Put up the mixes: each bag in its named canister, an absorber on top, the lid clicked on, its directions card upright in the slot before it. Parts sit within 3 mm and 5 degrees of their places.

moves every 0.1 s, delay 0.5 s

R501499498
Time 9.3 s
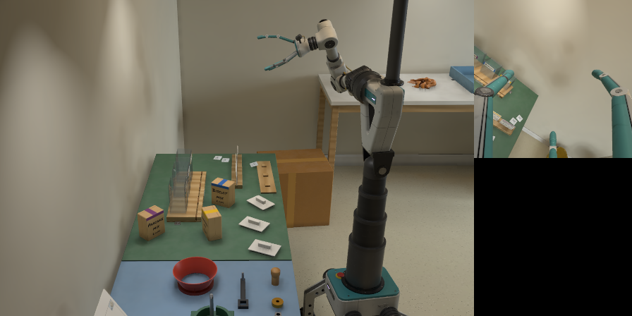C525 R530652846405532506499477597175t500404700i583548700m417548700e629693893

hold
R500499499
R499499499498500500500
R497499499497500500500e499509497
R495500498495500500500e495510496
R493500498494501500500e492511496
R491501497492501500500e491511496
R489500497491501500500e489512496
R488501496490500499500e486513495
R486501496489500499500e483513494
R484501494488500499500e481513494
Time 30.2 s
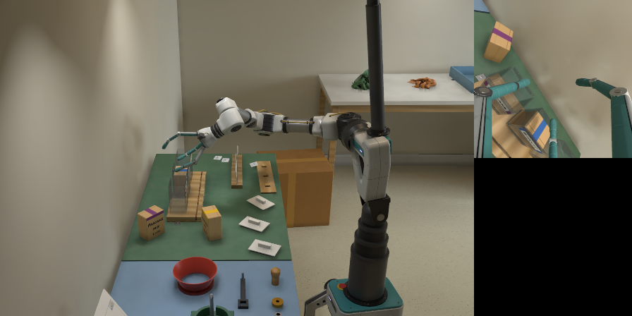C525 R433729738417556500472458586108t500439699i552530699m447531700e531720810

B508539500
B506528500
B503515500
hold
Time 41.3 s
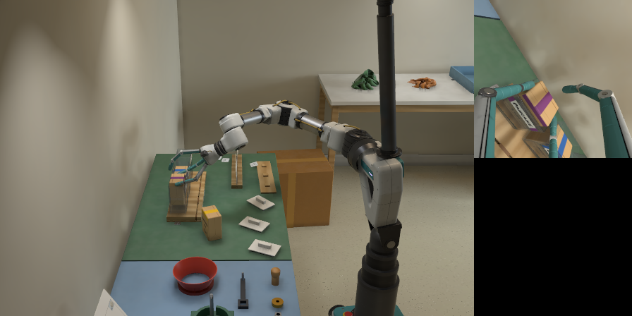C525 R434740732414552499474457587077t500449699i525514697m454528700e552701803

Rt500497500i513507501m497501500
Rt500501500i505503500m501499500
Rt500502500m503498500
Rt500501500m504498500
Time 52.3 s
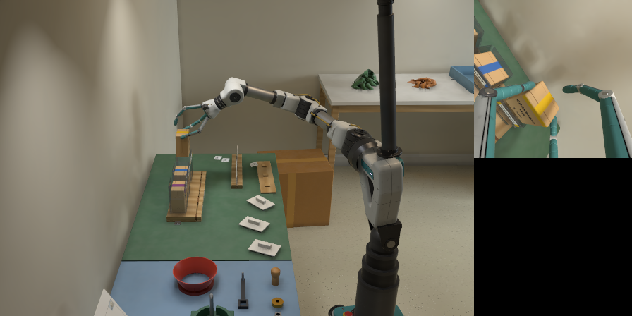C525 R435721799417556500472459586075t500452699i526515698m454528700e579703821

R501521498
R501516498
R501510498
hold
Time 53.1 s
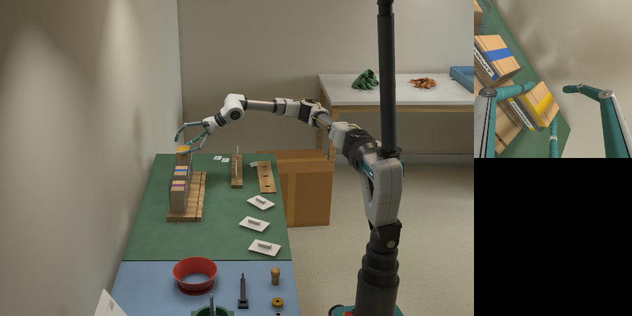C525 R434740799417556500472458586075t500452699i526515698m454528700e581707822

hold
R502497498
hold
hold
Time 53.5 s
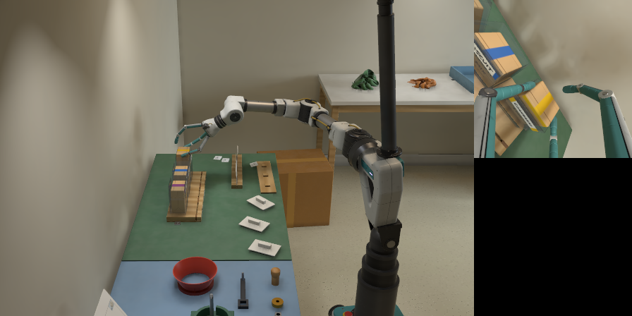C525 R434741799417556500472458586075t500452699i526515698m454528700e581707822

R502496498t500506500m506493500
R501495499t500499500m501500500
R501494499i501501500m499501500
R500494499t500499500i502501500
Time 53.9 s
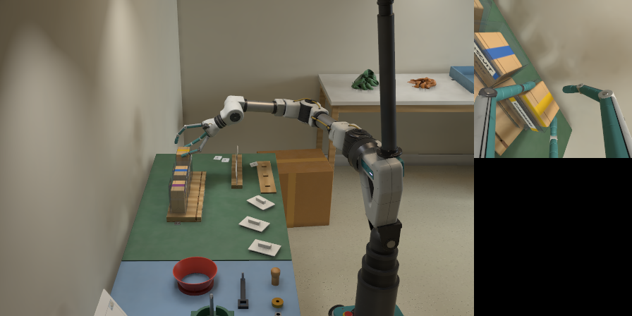C525 R434741799417556500472458586075t500452699i526515698m454528700e581707822

R500494498t500498500i505503500m498501500
Rt500492500i515508501m493503500
R501496498t500488500i523513502m488505500
Rt500492500i520511501m492503499
Rt500497500m497501499
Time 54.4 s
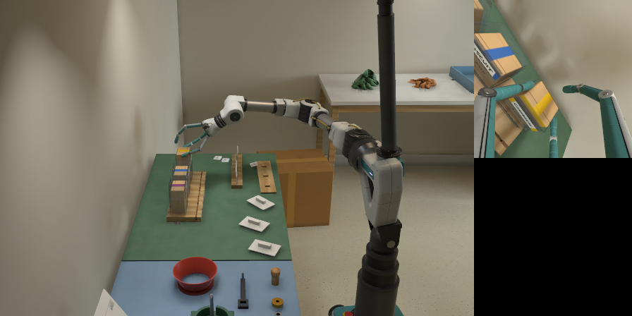C525 R434739799417556500472458586077t500451699i526515698m453529700e581707822

Rm502499500
Ri501501500m503498500
Rm504498500
R502496500t500503500i497498500
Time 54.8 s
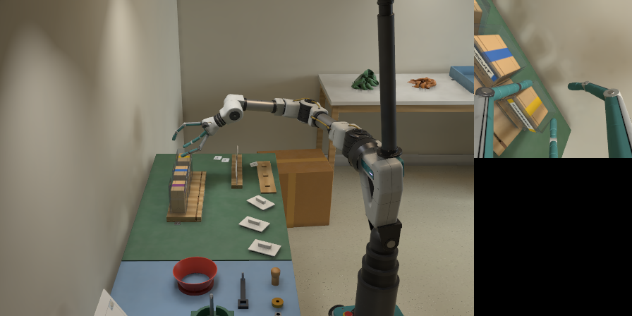C525 R434739799417556500472458586105t500440699i545526699m444533700e580707822

R504487504500501500500t500509500i492495500m506496500
R509478511500502499500t500512500i489494500m510494500
R520480526499503497500t500512500i489494500m511494500
R530489541499504496500t500512500i489494500m511494500
R538502552499505495500t500512500i490494500m511494500
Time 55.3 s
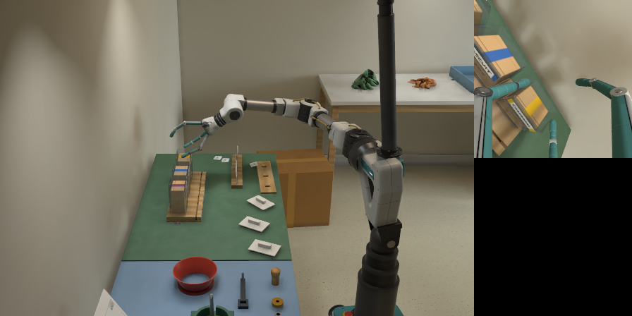C525 R434738799417556500472458586108t500440699i551529699m446531699e580707822

R541511558499505495500t500510500i496498500m510494500
R541517558499505494500t500505500i496498500m504497500
R541521558499505494500t500502500m504498500
R540524558499506494500t500502500i497498500m503498500
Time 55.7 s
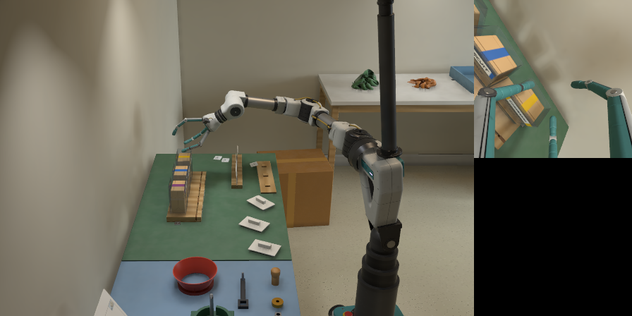C525 R437734804418558501473459587082t500454699i539523699m457525699e584706823

R540527557500506494500t500507499i492495499m509495499
R539529556500506495500t500501500i500500501m500500501e527506505
R538531555500506495500t500498500i501501500m499500500
R536534554500506495500i503502501
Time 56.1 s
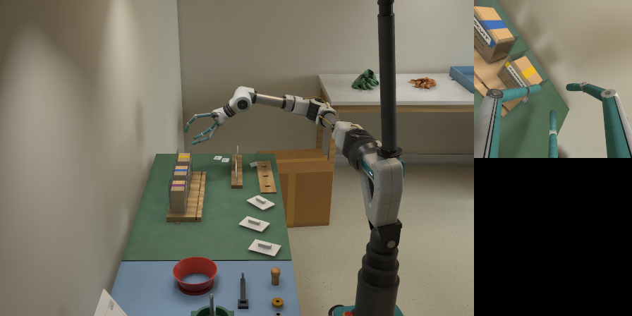C525 R449738822422562505475462589061t500465699i532518699m467519699e595708826

R534537553500506495500
R531541550500506495500
R526543544500506495500
R518540533500505496500
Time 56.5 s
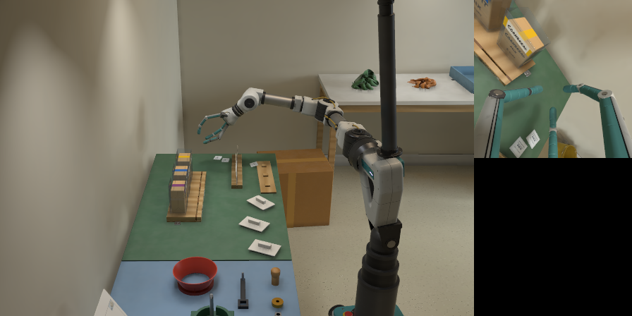C525 R461747841426567509479464591052t500468699i528516699m471517699e605709828

R510533521500504497500
R505521510
hold
hold
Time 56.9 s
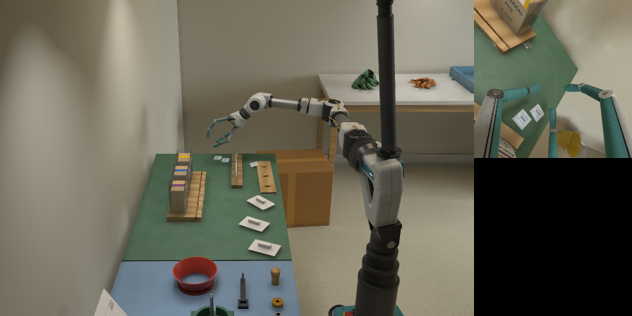C525 R472760858431571514482465592056t500466699i530517700m470517699e610710829

hold
hold
hold
hold
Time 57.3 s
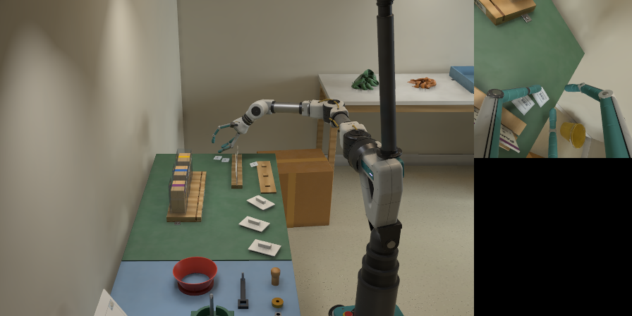C525 R475770866434573516485466593056t500466699i530517700m470517699e610710829

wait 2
R497507499
R494515500
R492522501
R492522502
R494518501
R495515500
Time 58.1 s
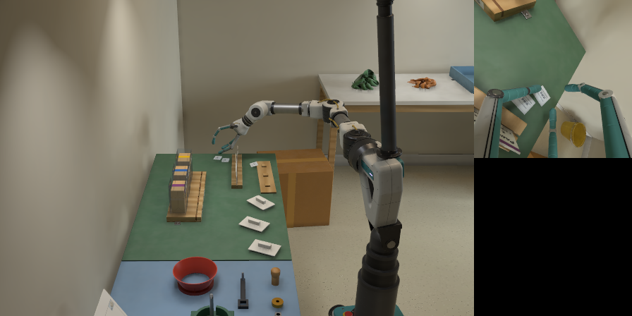C525 R475771866434573517485466593056t500466699i530517700m470517699e610710829

hold
hold
R501500498
hold
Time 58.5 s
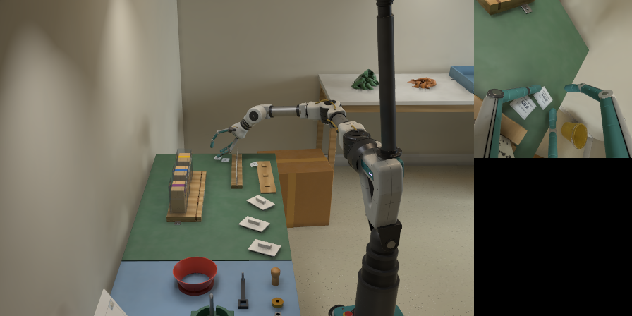C525 R472777866434573517485466593056t500466699i530517700m470517699e606711828

Rt500499501
Rm500500501
Rt500501501i497498500m502499501
Rt500507500i492495499m507496500
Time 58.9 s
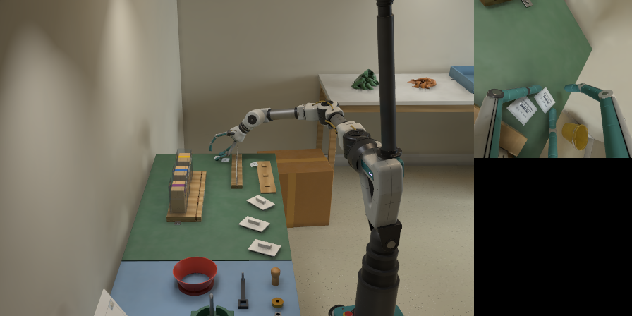C525 R471781867434573517485466593055t500467699i530517700m470517699e604711828

Rt500511500i489494500m511494500
Rt500504499i495497499m505497499
Rt500508498i491495497m510494497
Rt500505499i494497498m507494498
R501496498t500504500i498499500m504496499
R501487498
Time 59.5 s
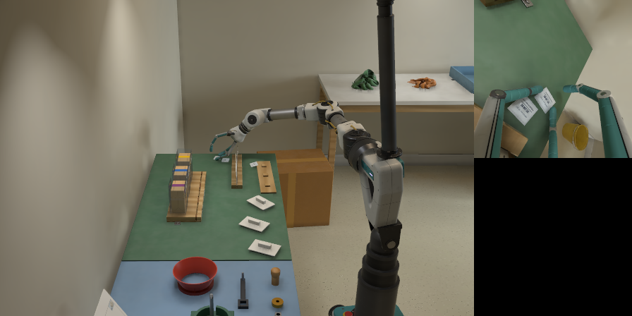C525 R471781867434573516485466593040t500474700i522513699m477514700e604711828

R499476496
R495461488500498499500
R489451478500497497500
R484446467500496496500
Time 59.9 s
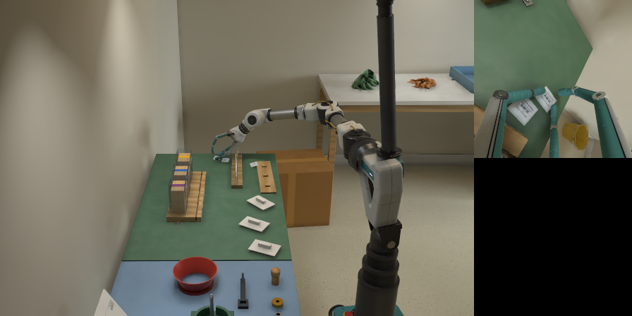C525 R471781867434573517485466593032t500475699i515509698m480515699e604711828

R479447459500495496500
R476450455500495496500
R475453452500495496500
R473456449499495496500
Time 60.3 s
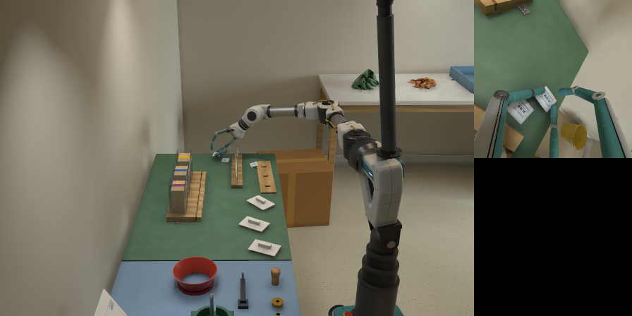C525 R469770863435574515483466592033t500475700i517510698m480515699e604710828

R472458446499495497500
R471461445499495497500
R470463444500495497500
R470466443500495497500e458488485
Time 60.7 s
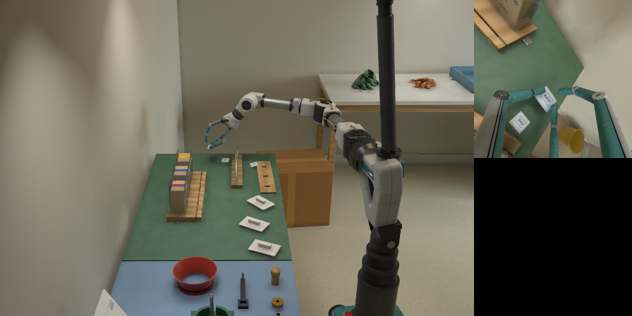C525 R463757851437577512477467592033t500475700i517510698m480515699e597709827

R469468442500495497500
R469472441500495497500
R469476441500495497500
R469484441500494497500
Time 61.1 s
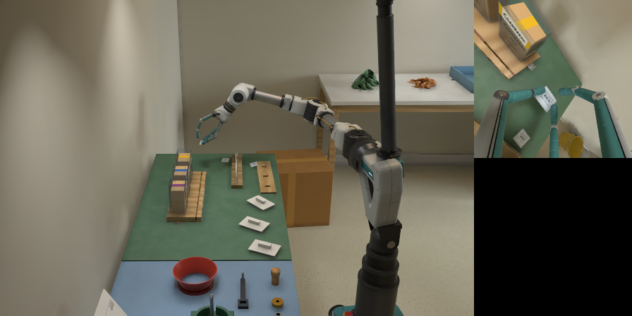C525 R454745834439579508471469590033t500475700i517510698m480515699e585708824

R472493445499495497500
R478503458499496498500
R486511472499497499500
R493511485
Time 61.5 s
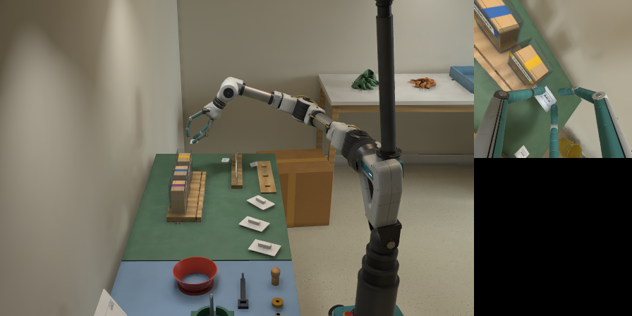C525 R442736813442581504464470588033t500475700i517510698m480515699e572703818

hold
hold
hold
hold
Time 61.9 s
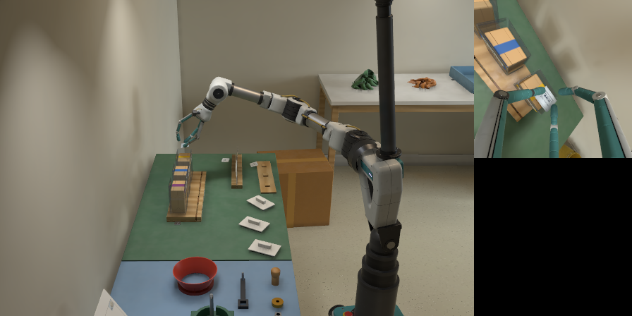C525 R436737801444583501460472587033t500475700i517510698m480515699e562702811

R502498499
hold
hold
R502498500
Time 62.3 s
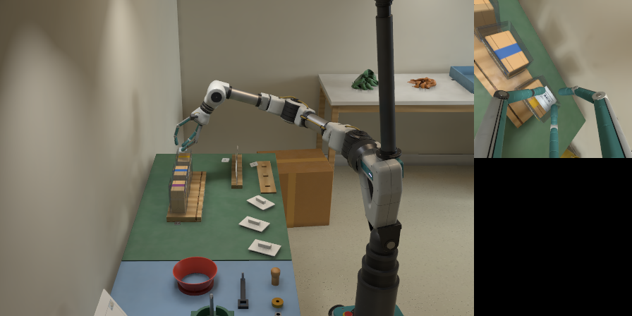C525 R435739799444583500459472587033t500475700i517510698m480515699e561702811

R503498500
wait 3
R501498499
hold
hold
R501505499500502500500
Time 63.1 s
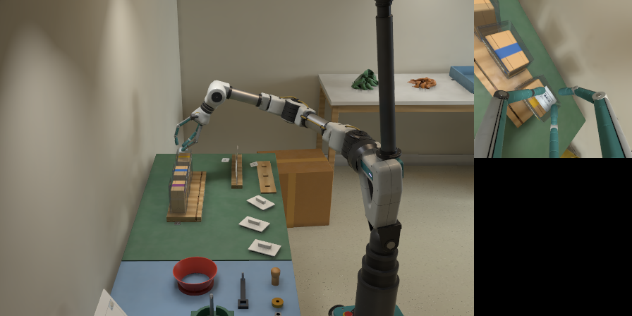C525 R435739800444583500459472587033t500475700i517510698m480515699e562702811

R500512500500504500500
R500517500
R501516500
R502514500
R502511499
R501507499
hold
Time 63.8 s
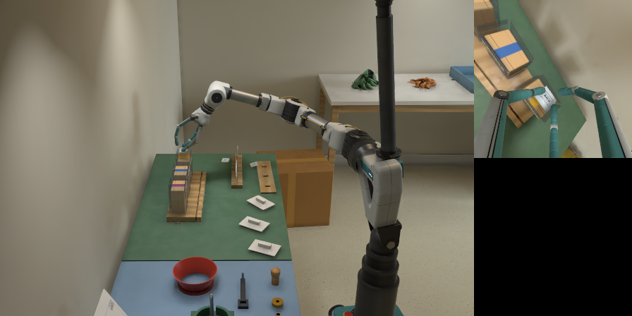C525 R435741800444583501461472588033t500475700i517510698m480515699e562703811

hold
hold
hold
Rt500503499i501500500m502496499
